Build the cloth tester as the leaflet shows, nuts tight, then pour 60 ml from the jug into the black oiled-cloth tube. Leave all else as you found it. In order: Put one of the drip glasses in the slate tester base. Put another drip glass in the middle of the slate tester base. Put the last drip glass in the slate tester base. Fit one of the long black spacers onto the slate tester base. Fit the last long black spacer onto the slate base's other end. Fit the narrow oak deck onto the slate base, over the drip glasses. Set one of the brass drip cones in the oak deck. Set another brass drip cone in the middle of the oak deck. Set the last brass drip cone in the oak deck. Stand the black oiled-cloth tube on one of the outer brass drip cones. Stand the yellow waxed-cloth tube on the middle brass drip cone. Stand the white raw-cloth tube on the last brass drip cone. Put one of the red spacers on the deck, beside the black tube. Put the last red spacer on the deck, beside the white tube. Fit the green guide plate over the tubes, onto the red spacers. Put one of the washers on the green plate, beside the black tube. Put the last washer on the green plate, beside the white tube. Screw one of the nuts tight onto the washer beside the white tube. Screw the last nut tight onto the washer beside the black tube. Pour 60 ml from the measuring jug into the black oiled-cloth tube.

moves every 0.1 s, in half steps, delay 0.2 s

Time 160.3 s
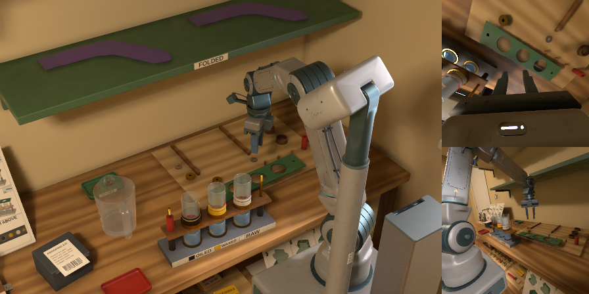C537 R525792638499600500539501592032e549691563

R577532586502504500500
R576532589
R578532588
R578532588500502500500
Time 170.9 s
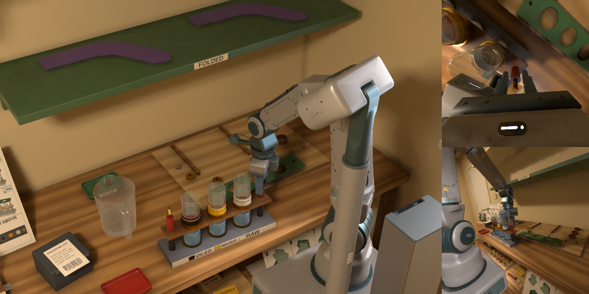C537 R525801599500600500533500594029e568685548

hold
R498480500
R498456500
R499426504500496500500
R500410512500492500500
R501418532500482498500
R502442550500472498540
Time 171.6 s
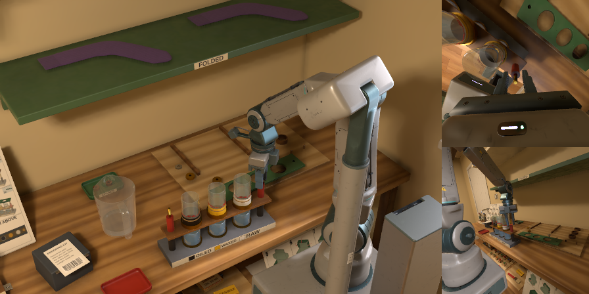C537 R524791600500600500532500595029e576685545

R501474565500464498540
R501496567500462498540
R501516567500460498517
R501530569500460498500
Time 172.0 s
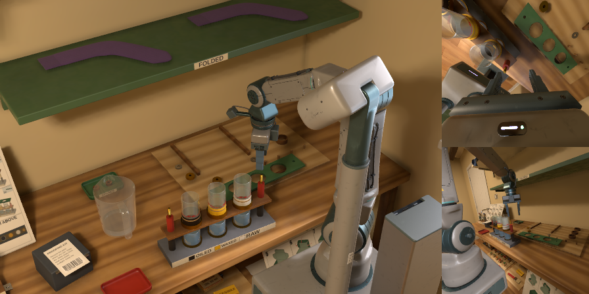C537 R525781608500600500516500599069e574685546

R501546569500460498500
R501558569502460498500e423520547
R501566569502460498500
R501572569502460498500
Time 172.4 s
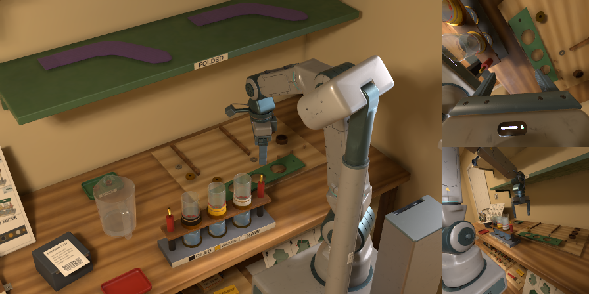C537 R525786622502600500488500599086e562687554

R503580568502460498500
R503588564502462500500
R500588551502470500500
R502582534500480500500
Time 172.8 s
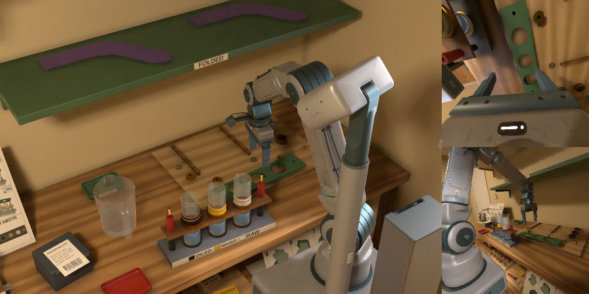C537 R525802637503600501458500591086e544695570

R501564518500488500500
R501542508
R500520500
hold
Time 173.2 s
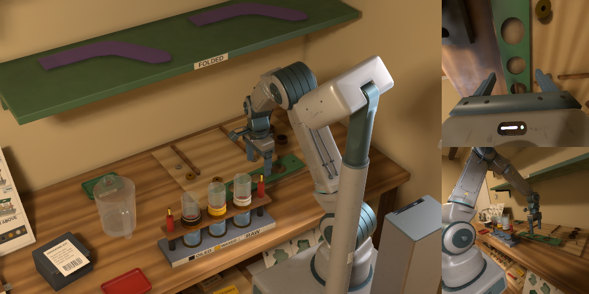C537 R525816643503600501447501585086e540700578

hold
hold
R500500500
hold
hold
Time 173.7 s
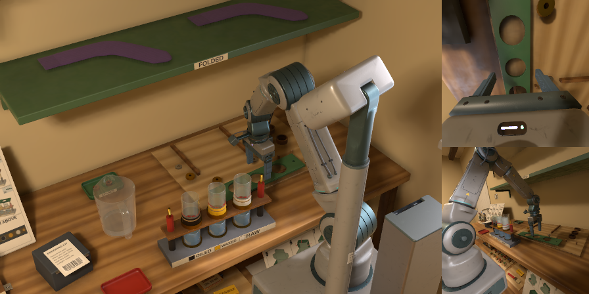C537 R525819644503600502447500585086e539701580

R500514500
R498528500e485512509
R498540500e480518515
R498542500
R500534498
R500524500
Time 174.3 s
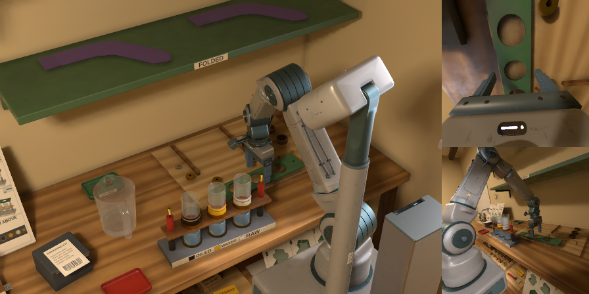C537 R525825644503600502447500585086e536705583

hold
R502504500
hold
R500500500500500500479
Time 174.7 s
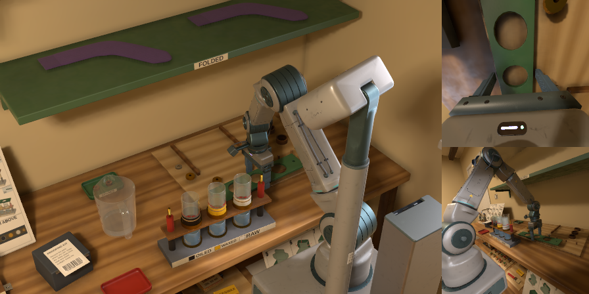C537 R525829644503600502447500585086e535706584

hold
hold
hold
hold
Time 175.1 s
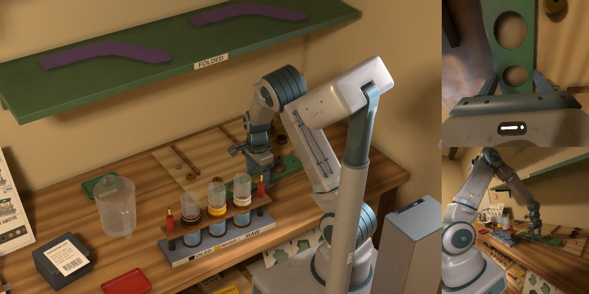C537 R525829644503600502447500585074e535706584

hold
R500480498
R497458494
R487432480500502502500
R475418462
R462414443500504502500
R456418432498504500500
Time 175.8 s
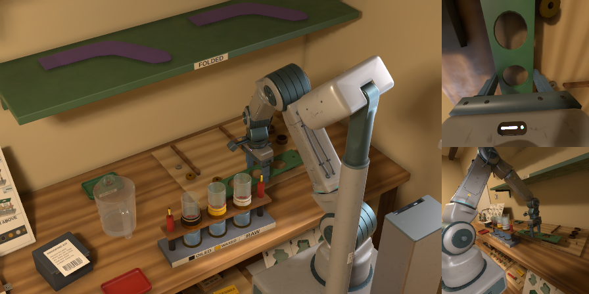C537 R524822642503600502447500585074e538702580

R451422427498504500500
R451424427498504502500
R453422427498504502500
R456422430498504502500
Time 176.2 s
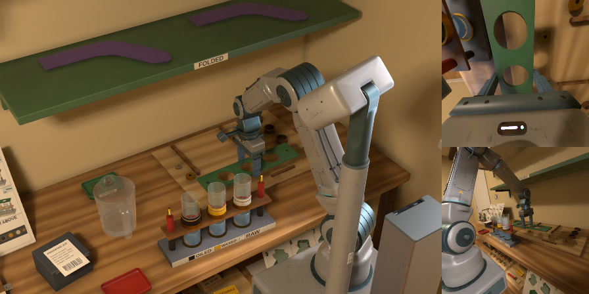C537 R516805629502600501449500586074e544694565

R462424443498504502500
R471428458
R484444476
R492462489
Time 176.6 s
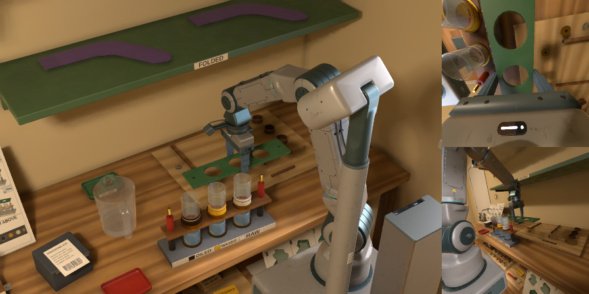C537 R506788615500600501452499588074e555688553

R498480498
hold
hold
hold
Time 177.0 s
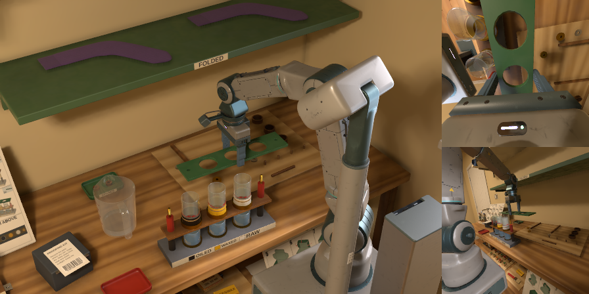C537 R505781612500600501452500588074e558687552

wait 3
R493500483
R486500464
R475500437
R470502420
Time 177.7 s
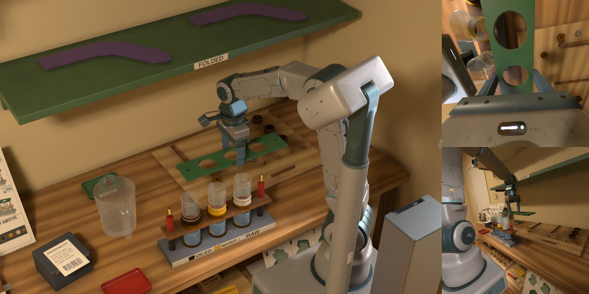C537 R504781611500600500452500588074e558687552

R464502409498500500500
R464502409
R468502420
R475502435
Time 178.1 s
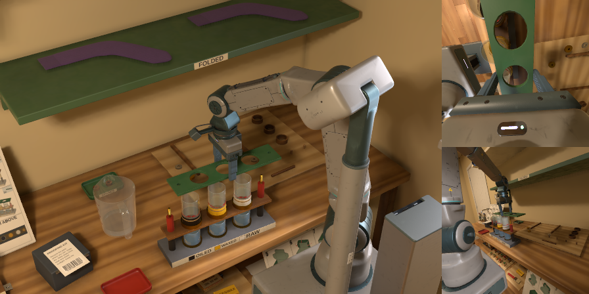C537 R497782593500600500452500588074e562686547

R482504454
R489508473
R496508488
hold
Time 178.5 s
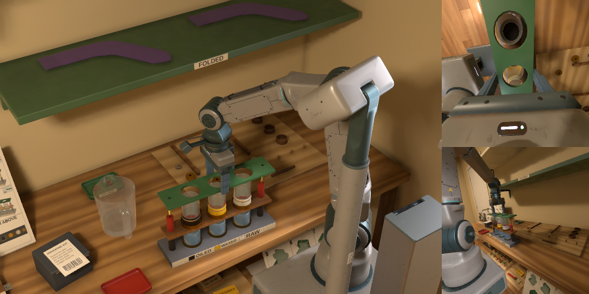C537 R493783582500600500452500588074e563686546

R500500500
hold
hold
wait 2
R500500500504500501500
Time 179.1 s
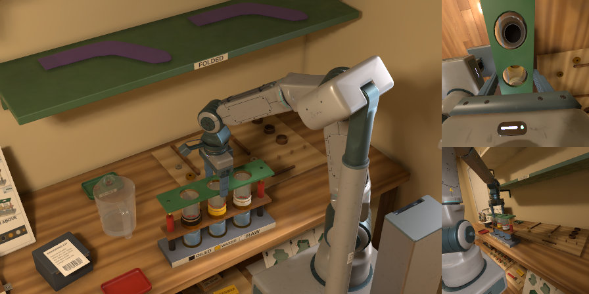C537 R493783582500600500452500588074e562686546

R500500500509500505500
R500502498512500508500
R500504498513500508500
R500506498513500506500
R500506500
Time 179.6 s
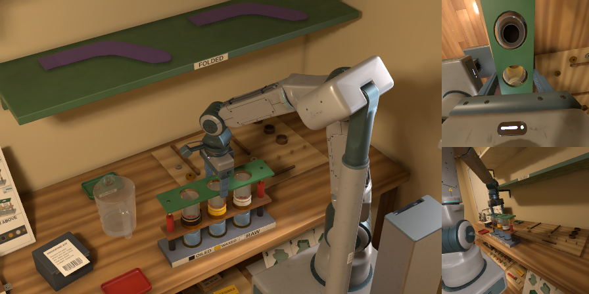C537 R493784582497600505452495588074e565686545

R502508500502500502500
R500510502
R500510500498500498500
R500508500491500495500
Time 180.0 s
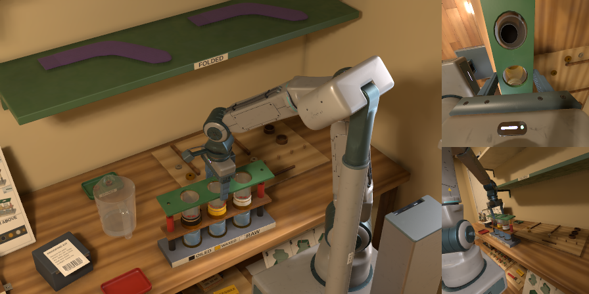C537 R493785582494599511453488587074e566685544

R500506502487500494500
R500506502485500492500
R500506500489500494500
R500508500
